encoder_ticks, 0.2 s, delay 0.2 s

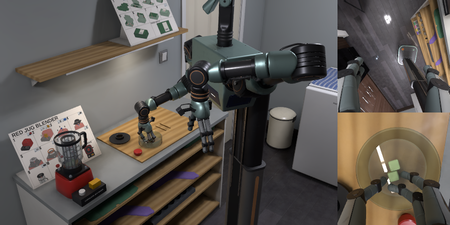R joints -20 35 95 27 -81 -118, 279 -453 31, -12 -13 -98, -54 84 -5, 15, tips 0 -24 146, 12 23 147, -12 -6 136. L joints 13 122 139 -59 76 -49, 313 326 506, 0 0 -100, 0 -100 0, 126, tips 0 75 145, 12 -74 147, -12 -74 147. Torso joints 942. Base. Camera 772 1291 1158, -30 -83 -46, -94 35 -2
1823,2443,3124,2351,1123,703,15,0,-24,146,12,23,147,-12,-6,136,2191,3431,3627,1377,2915,1495,126,0,75,145,12,-74,147,-12,-74,147,942,0,0,2048

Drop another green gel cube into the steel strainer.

1823,2443,3124,2351,1123,703,7,0,-18,146,12,18,146,-12,-6,136,2191,3432,3627,1377,2913,1494,126,0,75,145,12,-74,147,-12,-74,147,942,0,0,2048
